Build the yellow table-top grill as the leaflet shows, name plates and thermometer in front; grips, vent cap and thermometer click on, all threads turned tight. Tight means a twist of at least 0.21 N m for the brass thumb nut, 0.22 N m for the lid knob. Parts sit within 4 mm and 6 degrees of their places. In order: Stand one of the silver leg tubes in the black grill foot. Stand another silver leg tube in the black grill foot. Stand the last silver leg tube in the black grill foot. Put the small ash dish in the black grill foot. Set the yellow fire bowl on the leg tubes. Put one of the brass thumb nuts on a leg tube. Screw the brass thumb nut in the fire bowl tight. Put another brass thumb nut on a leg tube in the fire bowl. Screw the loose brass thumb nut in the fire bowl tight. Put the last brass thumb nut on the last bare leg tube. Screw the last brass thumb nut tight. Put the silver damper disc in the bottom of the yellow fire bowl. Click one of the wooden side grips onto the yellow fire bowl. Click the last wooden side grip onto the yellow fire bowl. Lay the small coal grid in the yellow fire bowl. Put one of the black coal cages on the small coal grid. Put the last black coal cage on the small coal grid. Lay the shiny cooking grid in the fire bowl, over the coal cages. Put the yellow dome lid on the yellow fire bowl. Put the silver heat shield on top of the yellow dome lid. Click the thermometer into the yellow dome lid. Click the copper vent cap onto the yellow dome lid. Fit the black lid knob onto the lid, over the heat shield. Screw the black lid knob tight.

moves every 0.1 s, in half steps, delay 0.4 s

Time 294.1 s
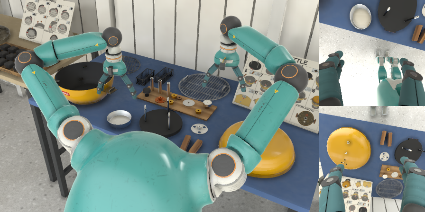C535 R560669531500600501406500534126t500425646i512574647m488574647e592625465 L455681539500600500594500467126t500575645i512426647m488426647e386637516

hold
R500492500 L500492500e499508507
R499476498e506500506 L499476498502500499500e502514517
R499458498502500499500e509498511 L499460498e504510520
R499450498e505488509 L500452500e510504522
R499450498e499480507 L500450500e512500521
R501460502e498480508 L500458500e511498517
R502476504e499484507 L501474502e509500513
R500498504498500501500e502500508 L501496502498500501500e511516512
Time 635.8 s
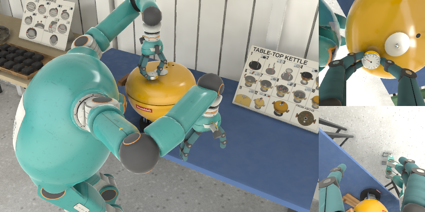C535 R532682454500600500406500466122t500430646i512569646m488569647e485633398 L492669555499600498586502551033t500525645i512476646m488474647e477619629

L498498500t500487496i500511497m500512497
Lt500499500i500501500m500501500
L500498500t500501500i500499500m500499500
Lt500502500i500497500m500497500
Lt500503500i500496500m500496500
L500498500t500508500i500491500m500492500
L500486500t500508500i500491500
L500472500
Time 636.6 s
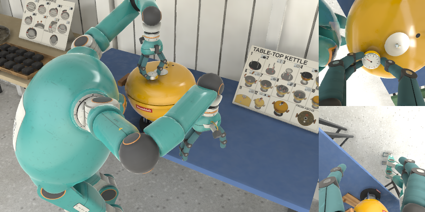C535 R532681454500600500406500466122t500430646i512569646m488569647e485633398 L492668555500600498586502551036t500527645i512475647m488473647e477619629

L500468500
L500474500i500499500
L500484500
hold
hold
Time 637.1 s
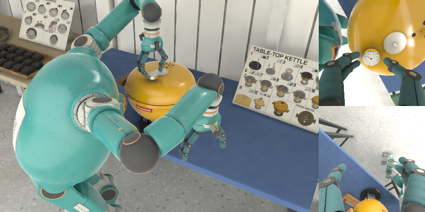C535 R532681454500600500406500466122t500430646i512569646m488569647e485633398 L492664555500600498586502551055t500536645i512464647m488465647e476618629

hold
L504488520500496500500t500495501i500505500m500505500
L510478543498492498500
L519484576496488498500t500499500i500501499m500501499
L524498605496484496500t500493499i500506499m500507499
L519512618494480495500t500499500i500502500m500502500
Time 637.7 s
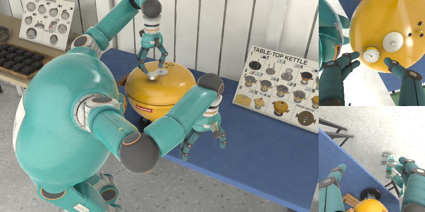C535 R532682454500600500406500466122t500430646i512569646m488569647e485633398 L492661555499600498586502551055t500537645i512464647m488464647e476616628

L508520619496480496500m500501500
L500524619498482496500t500502500e399530562
L496526618496482496500e392526552
L500528619497480494500
L505532615499480494500
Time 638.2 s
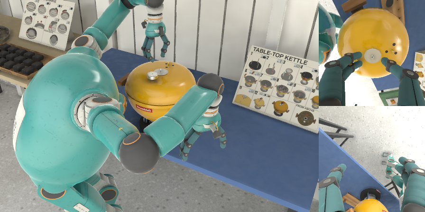C535 R532682454500600500406500466122t500430646i512569646m488569647e485633398 L496659577503600494579502562042t500530645i512470646m488471646e461622644

L506550603498484496500
L507570589498486496500
L505592569498488496500
L503606549500492496500
L503614530500496498500
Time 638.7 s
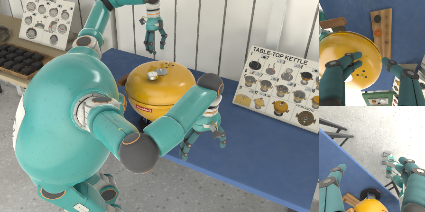C535 R532681454500600500406500466122t500430646i512569646m488569647e485633398 L496667610509599491566501575045t500532645i512470647m488470647e434630657

L502618516500498498500
L501620506500498498500
L500618496
L500608480
L500592464500500500500e540524504
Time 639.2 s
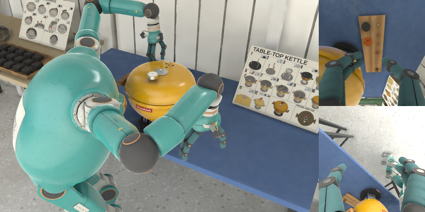C535 R532681454500600500406500466122t500430646i512569646m488569647e485633398 L498693627512599490559501581045t500532645i512470647m488470647e421635660

L500564460e538518502
L501536466
L500518480
hold
hold
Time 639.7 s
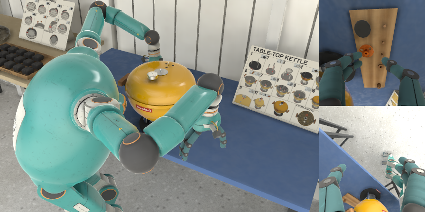C535 R532681454500600500406500466122t500430646i512569646m488569647e485633398 L498721625512599491558500581045t500532645i512470647m488470647e427642661

hold
L504520500t500495500i500505500m500505500
L506540499
L506544497t500495500i500505500m500505500
L506536497t500495500i500505500m500505500
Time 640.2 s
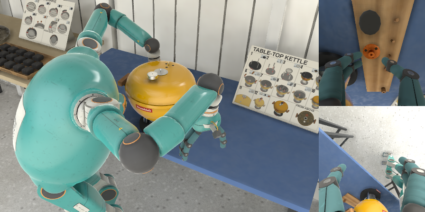C535 R532681454500600500406500466122t500430646i512569646m488569647e485633398 L498728619513599491558500581045t500532645i512470647m488470647e431644661

L502520498t500495500i500505500m500505500
Lt500495500i500505500m500505500
L500500500t500495500i500505500m500505500
Lt500495500i500505500m500505500
Lt500495500i500505500m500505500
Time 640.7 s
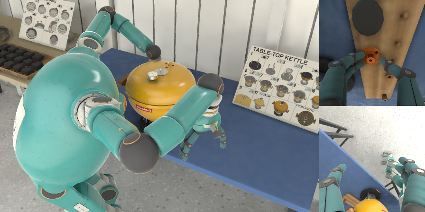C535 R532682454500600500406500466122t500430646i512569646m488569647e485633398 L499737619512599491558500581032t500525645i512476647m488476646e436648661

Lt500495500i500505500m500505500
Lt500495500i500505500m500505500
Lt500495500i500505500m500505500
Lt500501500i500505500m500500499
Li500505500
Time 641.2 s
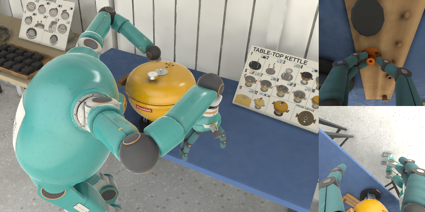C535 R532681454500600500406500466122t500430646i512569646m488569647e485633398 L499738619513599491558500581017t500517645i512483647m488483647e436648661

Lt500495498i500502499m500504499
Lt500487495i500505497m500509497
Lt500484494i500507496m500511497
Li500508496m500511496
Li500509497m500512496
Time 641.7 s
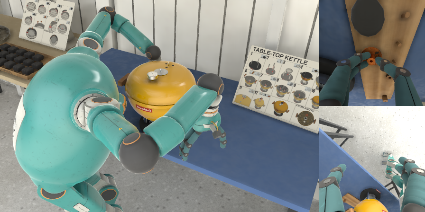C535 R532681454500600500406500466122t500430646i512569646m488569647e485633398 L499738619513599491558500581012t500517646i512489647m488485646e436648661

Lt500488495
L500498500
L499482506
L500464516
L501448534
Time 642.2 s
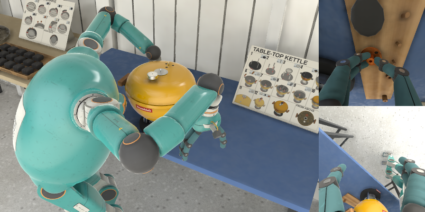C535 R532681454500600500406500466122t500430646i512569646m488569647e485633398 L499738619513599491558500581008t500513645i512489646m488486647e436648661

L499436546
L501412534
L500392516
L500380504t500487495i500509496m500513495
L500378500t500485493i500510495m500514494
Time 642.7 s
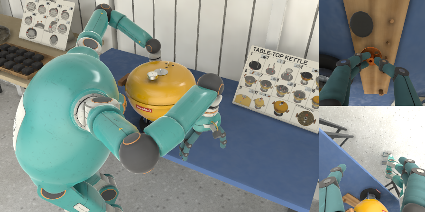C535 R532682454500600500406500466122t500430646i512569646m488569647e485633398 L499729624513599491558500581008t500513645i512489646m488486647e432645661

L503380494500498500500t500484493i500512495m500515494
L508382485500496500500t500483492i500512495m500516493
L513386469500494502500e533480493
L519390454500492502500
L525402434500488500500
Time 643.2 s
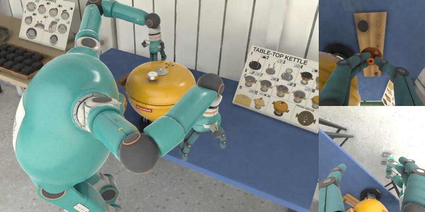C535 R532681454500600500406500466122t500430646i512569646m488569647e485633398 L499698627513599491558500581008t500513645i512490646m488486646e423637660

L530418419498484500500
L537440407498482500500
L540462395498480500500t500488495i500508497m500512495
L541480393498480500500
L538492401496480498500e579478455
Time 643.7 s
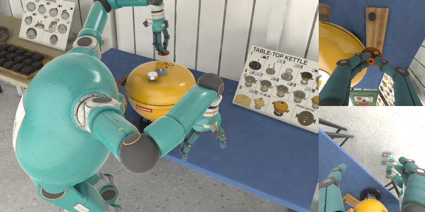C535 R532681454500600500406500466122t500430646i512569646m488569647e485633398 L504668614514599492551500586008t500513645i512490646m488487646e433631658

L528500424496484498500i500508497e554480463
L517502449498490500500
L508504477m500513495
L503502494
hold
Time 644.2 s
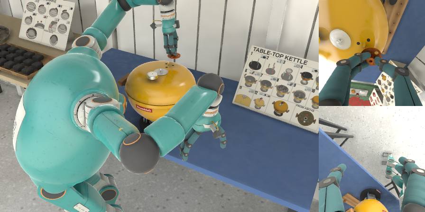C535 R532681454500600500406500466122t500430646i512569646m488569647e485633398 L515661587516598493535501594008t500513645i512489646m488487646e458625648

hold
L487506505
L477512510500500502500
L473514511
L473514511500498502500
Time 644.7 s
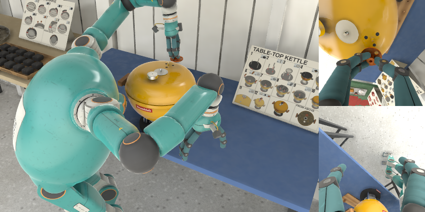C535 R532681454500600500406500466122t500430646i512569646m488569647e485633398 L516661583516598493532502595008t500513645i512489646m488487646e463624644

L475516510
L481514508500500504500
L489508505
hold
hold
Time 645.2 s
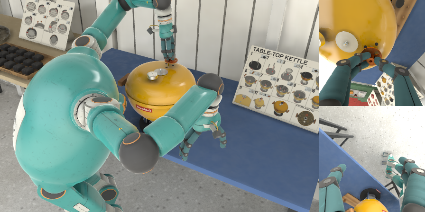C535 R532681454500600500406500466122t500430646i512569646m488569647e485633398 L510664585515599493531502595008t500513645i512489646m488487646e459625647

hold
L500502498
L500508500
L500512500
L500512500
L500510500
L500510500
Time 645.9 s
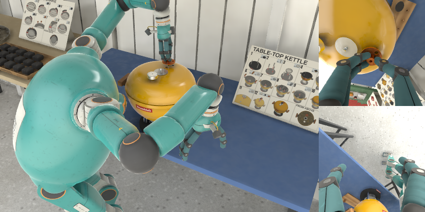C535 R532681454500600500406500466122t500430646i512569646m488569647e485633398 L508666586513599493531503595008t500513645i512489646m488487646e457626648

L500512500
L500512500
L500508500
L500506500t500487494i500509496m500514494
L500500500t500485493i500510495m500516493
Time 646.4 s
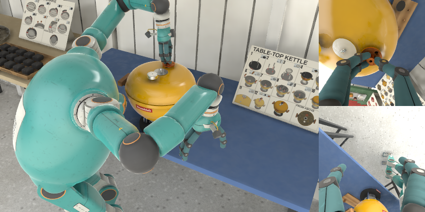C535 R532681454500600500406500466122t500430646i512569646m488569647e485633398 L508669586513599493531503595008t500513645i512489646m488487646e457627649

Li500510496
Lt500485494
hold
hold
hold
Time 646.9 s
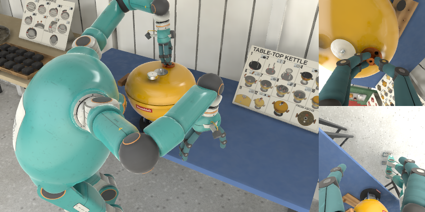C535 R532682454500600500406500466122t500430646i512569646m488569647e485633398 L508670586513599493531503595008t500513645i512490646m488487646e457627649

L500504500
L500508500
L500512500t500484493m500516493
L500514500i500511496m500517493
L500514500
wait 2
L500508502
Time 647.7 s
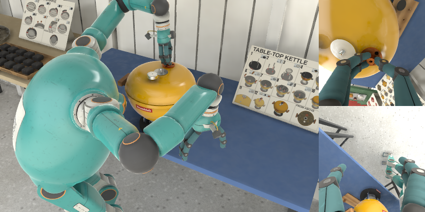C535 R532681454500600500406500466122t500430646i512569646m488569647e485633398 L508671586514599493531503595008t500513645i512490646m488487646e457627649

L500504502
L500500500
L500496500
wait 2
Lt500487495i500508497m500513495
L500500502t500496498i500503499m500505498
